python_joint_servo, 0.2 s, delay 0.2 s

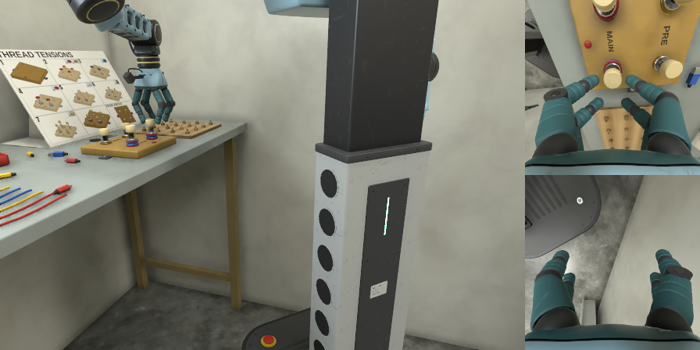R joints -12 6 -14 26 -51 -2 90, 134 -260 528, 22 -1 -98, 88 -42 20, 112, tips 19 -66 131, 19 66 131, -19 66 131, -19 -66 131. L joints 6 66 -26 111 60 -82 -110, 381 354 919, 0 0 -100, 76 65 0, 34, tips 19 25 131, 19 -25 131, -19 -21 130, -19 21 130. Torso joints 829. Base. Camera -653 503 1076, 86 -40 -31, -42 -91 -1
right.servo_j([-0.205, 0.096, -0.239, 0.453, -0.882, -0.032, 1.574])
right.gripper.move(0.112)
right.move_thumb(0.019, -0.066, 0.131)
right.move_index(0.019, 0.066, 0.131)
right.move_middle(-0.019, 0.066, 0.131)
right.move_ring(-0.019, -0.066, 0.131)
left.servo_j([0.103, 1.143, -0.451, 1.930, 1.052, -1.433, -1.924])
left.gripper.move(0.034)
left.move_thumb(0.019, 0.025, 0.131)
left.move_index(0.019, -0.025, 0.131)
left.move_middle(-0.019, -0.021, 0.130)
left.move_ring(-0.019, 0.021, 0.130)
torso.move(0.829)
base.move(0.000, 0.000, 0.000)

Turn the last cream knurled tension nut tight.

right.servo_j([-0.202, 0.088, -0.210, 0.444, -0.901, -0.024, 1.564])
left.servo_j([0.008, 1.051, -0.275, 1.882, 0.997, -1.504, -0.953])
left.gripper.move(0.033)
left.move_middle(-0.019, -0.024, 0.131)
left.move_ring(-0.019, 0.024, 0.131)
